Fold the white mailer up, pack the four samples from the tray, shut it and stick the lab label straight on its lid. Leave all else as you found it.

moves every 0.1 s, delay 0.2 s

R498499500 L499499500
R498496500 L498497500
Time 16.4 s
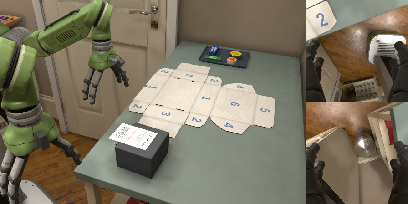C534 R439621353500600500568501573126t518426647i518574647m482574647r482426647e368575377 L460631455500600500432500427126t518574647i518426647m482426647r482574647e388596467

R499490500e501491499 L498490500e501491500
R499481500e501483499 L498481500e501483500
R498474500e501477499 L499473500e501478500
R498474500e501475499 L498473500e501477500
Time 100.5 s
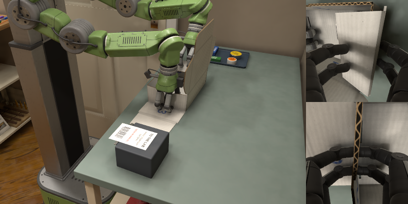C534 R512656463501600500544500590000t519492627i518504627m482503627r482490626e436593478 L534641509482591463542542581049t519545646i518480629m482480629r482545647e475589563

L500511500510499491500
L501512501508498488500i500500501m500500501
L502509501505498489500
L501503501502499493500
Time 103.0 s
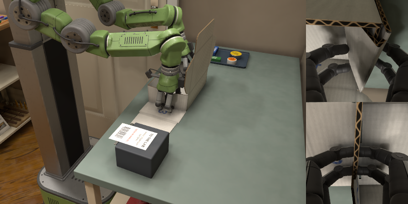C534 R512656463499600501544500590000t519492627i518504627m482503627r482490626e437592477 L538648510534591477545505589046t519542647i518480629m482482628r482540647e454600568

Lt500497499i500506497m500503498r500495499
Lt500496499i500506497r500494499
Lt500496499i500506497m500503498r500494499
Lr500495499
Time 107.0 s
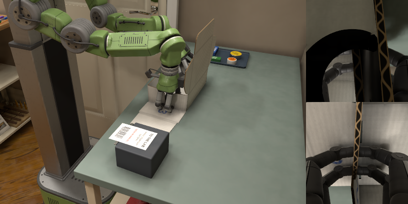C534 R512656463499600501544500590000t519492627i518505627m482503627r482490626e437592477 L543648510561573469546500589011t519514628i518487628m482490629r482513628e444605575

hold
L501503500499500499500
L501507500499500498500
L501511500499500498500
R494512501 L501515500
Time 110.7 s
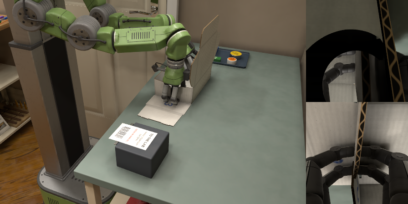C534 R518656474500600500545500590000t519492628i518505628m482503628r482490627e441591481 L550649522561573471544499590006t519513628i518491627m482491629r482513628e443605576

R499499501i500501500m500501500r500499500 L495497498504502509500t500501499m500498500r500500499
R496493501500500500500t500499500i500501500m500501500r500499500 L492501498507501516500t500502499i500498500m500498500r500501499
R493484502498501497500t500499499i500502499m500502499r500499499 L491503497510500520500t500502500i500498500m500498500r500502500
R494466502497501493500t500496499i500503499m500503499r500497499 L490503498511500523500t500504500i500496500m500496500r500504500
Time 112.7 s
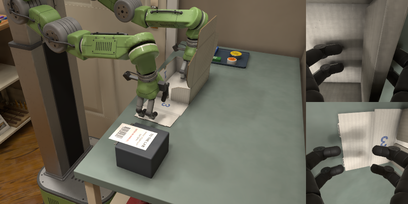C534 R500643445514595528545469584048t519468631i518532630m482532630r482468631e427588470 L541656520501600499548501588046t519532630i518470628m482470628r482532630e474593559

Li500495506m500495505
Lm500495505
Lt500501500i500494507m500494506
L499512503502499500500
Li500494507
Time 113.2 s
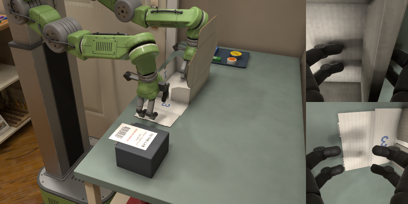C534 R500643445514595527545469584048t519468631i518532630m482532630r482468631e427589470 L541655520500600498548501588046t518532631i518470629m482470629r482532631e474593559

R501504500 Li500493506m500494505
R501510500 L498514502m500494505
R500516500 Lm500493505
R499519500 Li500493506
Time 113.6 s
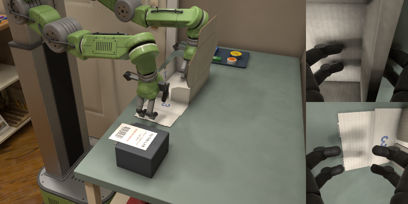C534 R500643445514595527545469584048t519468631i518532630m482532630r482468631e427589470 L541655520500600498548502588047t518532631i518469630m482469630r482532631e474593559

R499519500500501500500
R501517501 Li500492506
R503513504
R505506508 Lm500492505
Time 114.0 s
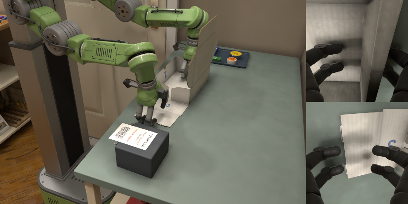C534 R499650445514595527545469584048t519468631i518532630m482532630r482468631e427592471 L541655520500600498548502588048t518532631i518469630m482469631r482532631e474593559

R505502509 Li500491506
R504502508
R503502505
Rt499503499 Lm500491504
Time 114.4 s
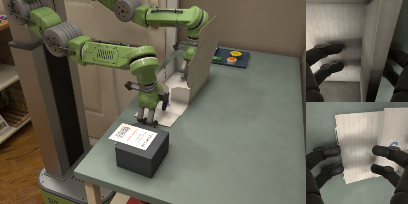C534 R500653447514595527546470584049t519467631i518532630m482532630r482468631e427593471 L541655520500600498548502588048t518532631i518469630m482469631r482532631e474593559

R502501503504500499500
R502498502510500496500t500505499r500503499 Li500490506
R502495501515500493500
R501492500518500491500t500506499 L498514501
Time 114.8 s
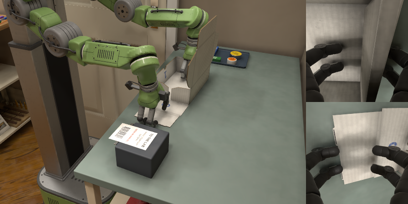C534 R500653448515595528545469583051t518465631i518532630m482532630r482466631e427593471 L541655520500600498548502588048t518532631i518469630m482469631r482532631e474593559

R501491501518500491500t500507499r500504499 Li500490506m500491504
R502490501518500491500r500505499 Li500489506m500490504
R503488502517500491500t500507499
R503487504515500492500r500505500
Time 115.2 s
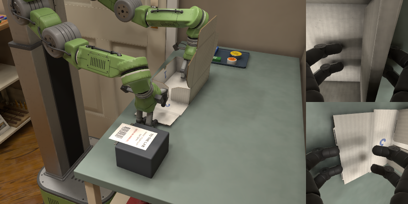C534 R500649447524585547541447575051t518465631i518532630m482532630r482466631e426592467 L541655520500600498548502588048t518532631i518469630m482469630r482532631e474593559

R504487506513500493500t500506500
R505488508512500495500 Li500488506
R505488509510500496500
R506489510509500496500r500500502 Lm500489504
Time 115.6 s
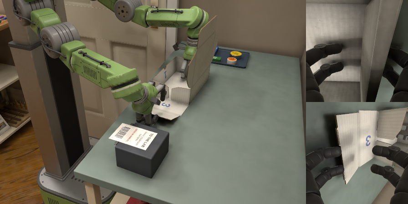C534 R500643447533571562533429562047t518469629i518532630m482532630r482469629e427590463 L541655520500600498548501588048t518532631i518469630m482469630r482532631e474593559

R506491511505500498500t500501502
R507492513499500501500t500499502r500498503
R509493516493500504500t501498502r500496503
R510495518489500506500t501497502r500495503
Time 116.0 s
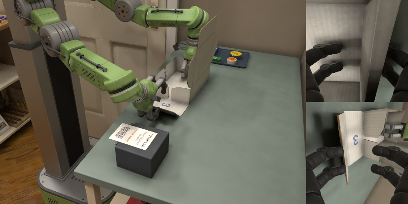C534 R502638450537562569530422555043t518473629i518532630m482532630r482472629e427589462 L541655521500600498548502588049t518532631i518468630m482468630r482532631e474593559

R506498510486500507500t500496502 Li500488506
R497502494485500508500r500494502
R491513481485500508500t500497502r500495502
R490527477486500508500t500499500r500498500
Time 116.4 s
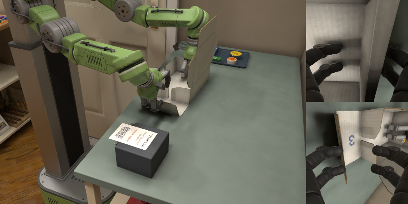C534 R504635454532574559535433566045t519471631i518532630m482532630r482470630e426587467 L541655521500600498548502588049t518532631i518467630m482467630r482532631e474593559

R492536482485500508500r500501499 Li500490506
R497536492485500508500t500500499 Lm500492504
R503527504486500507500t500500499
R508515515489500505500e501509511 Li500490506m500492504
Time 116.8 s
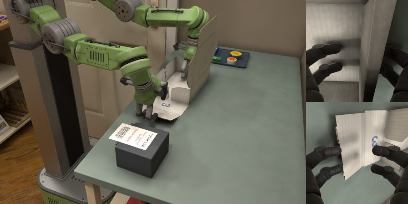C534 R500645446522588542542453577048t519468632i518532630m482532630r482467632e426589468 L541655521500600498548502588050t518532631i518467630m482467630r482532631e474593559

R512498522495500502500e501503509
R514482525503500499500e501497505
R515471526507500497500 Lm500493504
R515470528507500497500 Li500491506
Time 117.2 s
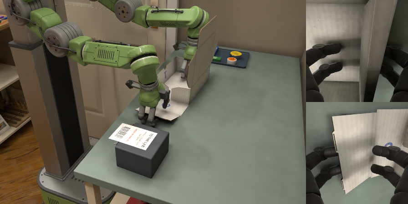C534 R502652451515595529545468583048t519468631i518532630m482532630r482467631e427593472 L541655521500600498548502588050t518532631i518467630m482467630r482532631e474593559

R516472530
R518474533
R517478532499500501500
R516483529498500501500
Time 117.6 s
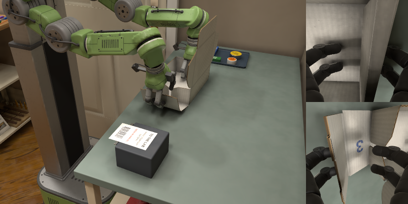C534 R508640462519592535544460581049t519467631i518532630m482532630r482467631e428589473 L541655521500600498548502588049t518532631i518468630m482468630r482532631e474593559

R511491520t499502500r500502500
R506497510
hold
Rt500501500r500501500
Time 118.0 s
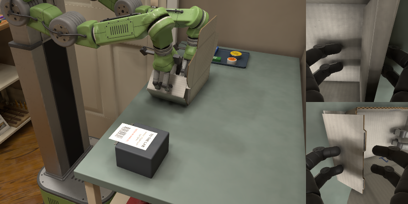C534 R514632473518593533544463582049t519467630i518532630m482532630r482468631e431585476 L541655521500600498548502588049t518532631i518468630m482468630r482532631e474593559

hold
R498501493500500501500
R493499481498500501500
R486496468497500502500r500499500
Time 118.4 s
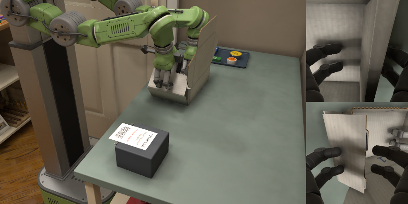C534 R514631473518593533544462581047t518469630i518532630m482532630r482469630e431585476 L541655521500600498548502588049t518532631i518468630m482468630r482532631e474593559

R480494456497500502500r500499500
R476495449496500502500
R475499447496500502500t500499500 Lm500493505
R475505448496500503500
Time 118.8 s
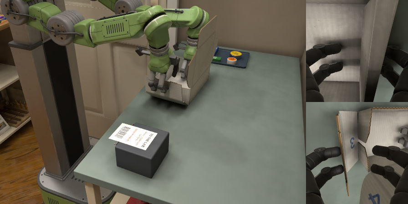C534 R508629462516594530545466582047t518469630i518532630m482532630r482468630e430584474 L541655521500600498548502588049t518532631i518467630m482467630r482532631e474593559

R476511449497500502500
R481523461
R491536481501500500500 Li500490507
R505534507504500499500
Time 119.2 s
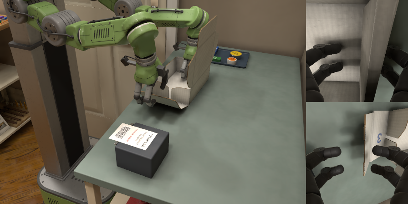C534 R497630442514595526546470584048t518468630i518532630m482532630r482468630e427583469 L541655521500600498548502588049t518533631i518468630m482468631r482532631e474593559

R517514530506500497500
R523492543507500496500 Lm500493504
R524480547507500496500
R524480547506500497500 Li500489506
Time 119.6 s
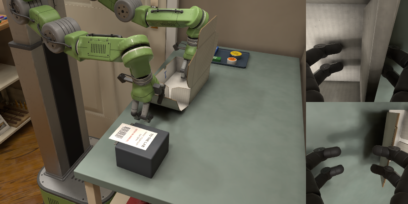C534 R497641442516594531545465582048t518468630i518532630m482532630r482468630e427588469 L541655520500600498548502588048t518533631i518468631m482468631r482532631e474593559

R526485549506500497500 Lm500492504
R524495546508500497500e504505507 Le497504500
R520505537510500495500
R516512528511500494500
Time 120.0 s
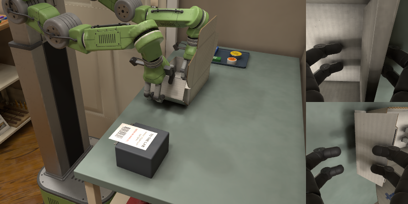C534 R508633461521590539543456579048t518468630i518532630m482532630r482468630e428586472 L541655520500600498548502588049t518533631i518468631m482468631r482532631e474593559

R513515522511500494500i500501501
R511515518507500497500
R509514515501500500500m500500501
R507513512494500503500
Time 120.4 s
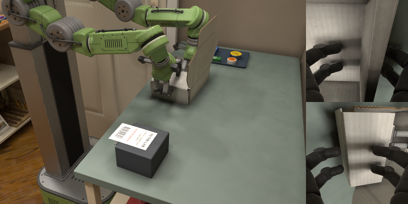C534 R515636475527582551539442572049t518468630i518532630m482532630r482468630e429590474 L541655521500600498548502588049t518533631i518468631m482468631r482532631e474593559

R506512509487500506500
R504512506484500508500i500499500 Lm500493504
R503513504483500509500 Lm500493503
R502515502482500510500t501503501
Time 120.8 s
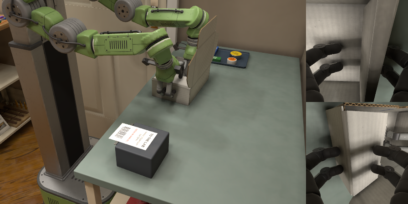C534 R518641479524586546540448575051t518466630i518533631m482532631r482467630e430591475 L541655521500600498548502588049t518533631i518468631m482468631r482532631e474593559

R502517501482501510500i500499500
R502515501486501507500r500502501
Lm500493503
R501503500498500501500
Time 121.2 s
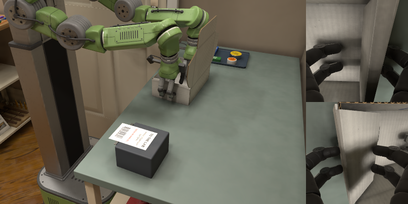C534 R518646479512596524546474585049t519467631i518532631m482532631r482467630e435589478 L541655521500600498548502588049t518533631i518468631m482468631r482532631e474593559

Rt500503500r500502500 Li500489506
Rm500499500 Li500489505
hold
R501502500497501497500t499504499i500494498m500494498r500506498
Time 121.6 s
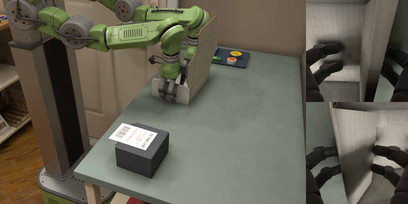C534 R518648479509598517547481586049t519468631i518532631m482533631r482467631e437589479 L541655521500600498548502588049t518533631i518467631m482467631r482532631e474592559

R500502499492502491500t499507498i500488496m500488496r500512496
R500502497489503487500t500511497i500484494m500484494r500516494 Li500490506
R502501495487503485500i500487496m500488496r500514495
R504501495486503485500t500512497i500489497m500489497r500515495 Lm500494504
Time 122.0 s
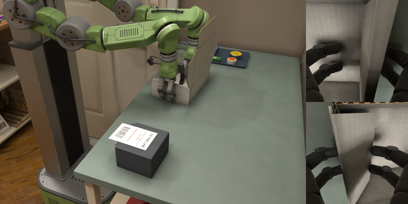C534 R518648478516598510547484587040t518470630i518527629m482525629r482471630e433591480 L541655521500600498548502588049t518533631i518467630m482467630r482532631e474593559

R505500495486502486500t500510497i500493499r500513496
R506500494486502486500t500509498i500494500m500494500
R506500493487501486500t500508498i500494500m500495499r500510497
R505500493487501486500m500494498r500508498
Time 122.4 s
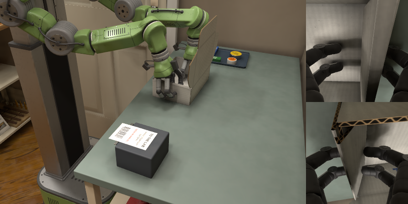C534 R518648475534594490548492588023t519479628i518518627m482515626r482481628e422596483 L541655520500600498548502588049t518533631i518467630m482468630r482532631e474593559

R506500492487501486500i500493499m500493496r500506498
R506501493488501486500t500503499i500493498
R506501493490500486500 Li500492506
R504503494493500489500t500502500m500494496r500504498 Li500493506
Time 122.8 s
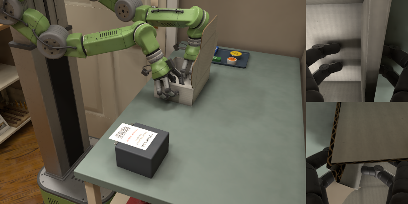C534 R521648473550583474548499588018t518483627i518517628m482514627r482485628e414600484 L542655520500600498547502588051t518533631i518466630m482467631r482532631e475592559

R503507495496500493500 Lm500496503
R502510496498500496500i500495499 Li500494506
R501514497i500496500 Li500495506
R500517497r500503500 Lm500497503
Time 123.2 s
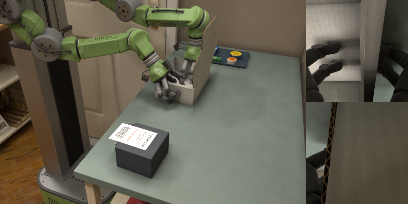C534 R522648472560573468547500588016t519483628i518515627m482512624r482486627e408603484 L542655520500600498547502588051t518532631i518465631m482466631r482532631e475592558

R500521497t500502499i500495498m500499502r500505498 Li500496506
R499523497t500509498i500491496m500493501r500511496
R500524497i500491497r500512496 Li500496505m500497502
R500523497t500509498m500493499 Li500496505
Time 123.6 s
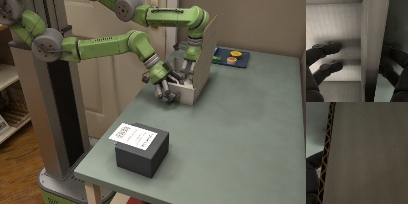C534 R522650472560573467548500588012t519483628i518511626m482510624r482485627e409603484 L541655520500600498547502588050t518532631i518466631m482467631r482532631e475592558

hold
R500523496 Li500496505
Li500496505
hold
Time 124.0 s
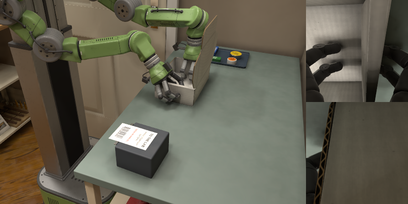C534 R522651472559574467549501587009t518484629i518509626m482509626r482486628e410603484 L541655520500600498547502588050t518533631i518467631m482467631r482532631e475592558

R500524497500499497500 Lm500498502
R500526497499499496500 Li500497504m500499501
R500527497
Lm500499501
Lm500499501
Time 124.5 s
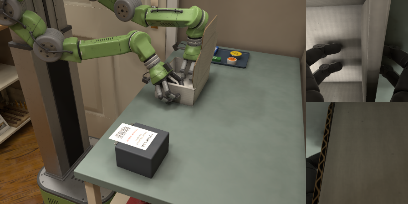C534 R522651472559574466549501587009t518484629i518509626m482509626r482485628e410603484 L541655520500600498547502588050t518533631i518467631m482467631r482532631e475592558

R499526496500498495500
Lm500500502
Li500497505
hold
Li500498505
R499528496
R499529496 Lm500501502
R499529496 Lm500501502
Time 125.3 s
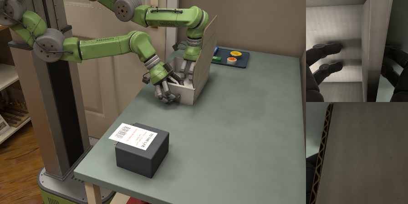C534 R522651472558574466549501587009t518484629i518508626m482509626r482485628e411603484 L541655520500600498547502588049t518533631i518467630m482467631r482532631e475592558

R499529496 Lm500501501
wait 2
R499530496
R499531495
hold
R498531495 Li500496505
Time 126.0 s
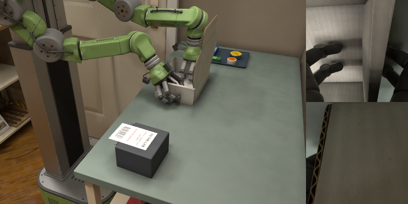C534 R522651472559574466549501587009t518483629i518508626m482509626r482485628e411603484 L541655520500600498547502588048t518533631i518468630m482468631r482532631e475592558

hold
Lm500500501
R498529495t500508497i500497499m500496499r500511496
R498522496t500503499i500499500m500499500r500504499
R499513497t500499500i500501500m500501500r500500501
R500503499i500501500r500499500
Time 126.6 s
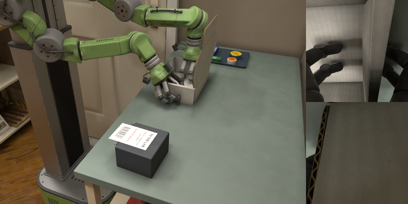C534 R523652472559574467549500587009t518482629i518507625m482508626r482484629e411603484 L540655520500600498547502588048t518533631i518468630m482468631r482532631e475592558

R502495500t500498500i500502500m500502500r500498500 Li500496505
R506492497500496495500t500498500i500503500m500503500r500498499
R510492494500495496500t500497500i500503500m500504500r500498499 Li500497505
R512494491500494498500t500497499i500503499r500498499
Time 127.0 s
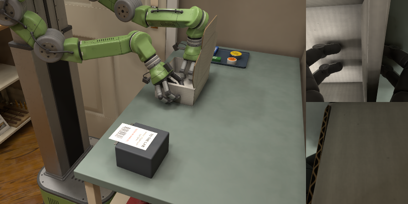C534 R523651472559574467549501587013t518480630i518509626m482509626r482482630e410603484 L541655520500600498548502588050t518533631i518467630m482467630r482532631e474593559

R512497491500494499500t500499499r500499500
R508498494500496500500r500501500 Lm500502502
Rt500501500
Ri500498499 Li500498505
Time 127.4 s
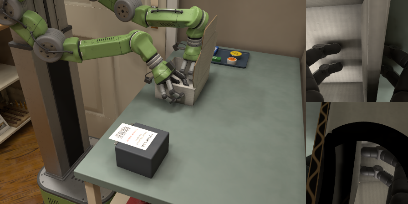C534 R526648469563572471542500591021t518477629i518514626m482513626r482480629e411603484 L541655520500600498548502588050t518533631i518467630m482467630r482532631e474593559

hold
Rt500505501i500505504m500502504r500500502
Rt500507501m500500504r500503502
Ri500505504
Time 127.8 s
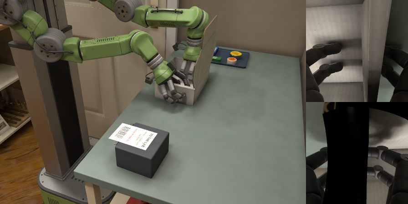C534 R527648469563572472541500591021t518478629i518514626m482513626r482481629e411603484 L541655520500600498548502588049t518533631i518467630m482468630r482532631e474593559

R502502500t500505501m500497502r500504501
Rt500504501m500501501r500505500
Rt500504500r500505500
Rt500504500r500505500
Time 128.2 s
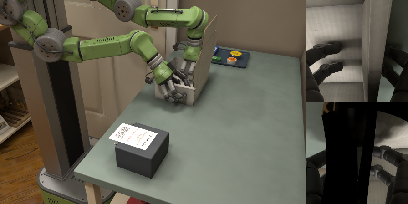C534 R527647469563572472541500591018t519485631i518520630m482514631r482484631e411603484 L541655520500600498548502588049t518533631i518467630m482468630r482532631e474593559

Rt500498500r500505500 Li500497506m500502503
Rt500500499i500496499m500495498r500503498
Rt500504496i500490495m500489494r500508494
Rt500509494i500484492m500484491r500514490
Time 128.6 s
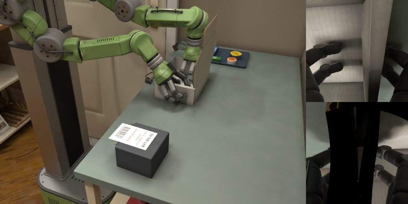C534 R527648469563572472541500591017t519487631i518520630m482516631r482489631e411603484 L541655520500600498548502588049t518533631i518468630m482468630r482532631e474593559

Rt500509495i500486493m500485491r500515491 Lm500501502
Rt500508496i500491496m500486492r500514492
Ri500492497 Lm500500502
Li500496505
R502503501
R502507501
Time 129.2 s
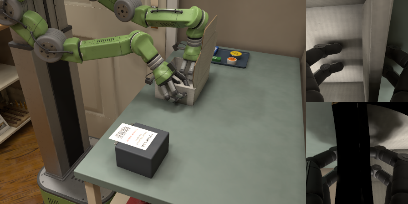C534 R527648468563573472541500591005t519491629i518511627m482511629r482491629e411603484 L541655520500600498548502588048t518533631i518468630m482468631r482532631e474593559

R502511502
R502516502 Li500495505
R501520501
R501524501 Lm500499502
R501527501
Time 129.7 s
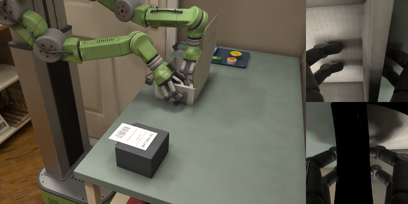C534 R527648468564572472541500591005t519490628i518511627m482511629r482490629e411603484 L540655520500600498548502588048t518533631i518468630m482469631r482532631e474593558

R501530501
hold
Li500494505
hold
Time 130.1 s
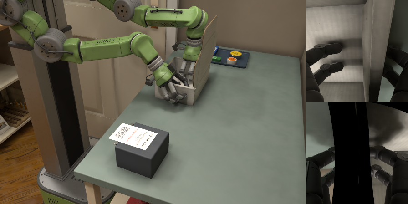C534 R527649469563573473540499591005t518489629i518511626m482511628r482489629e412603484 L540655520500600498547502588048t518533631i518468630m482468631r482532631e475592558

Lm500498502
hold
L504503500500500501500
Li500493505
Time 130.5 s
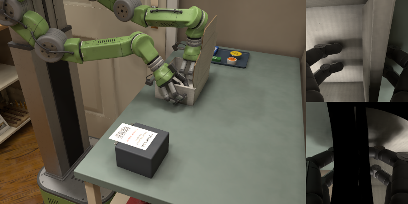C534 R527650469562574473540499592005t518489629i518510627m482510628r482489629e413603484 L540655520500600498547502588048t518533631i518468630m482468631r482532631e475593558

Lm500499501
Lm500501499
Li500496502
L503502500500500501500m500501498
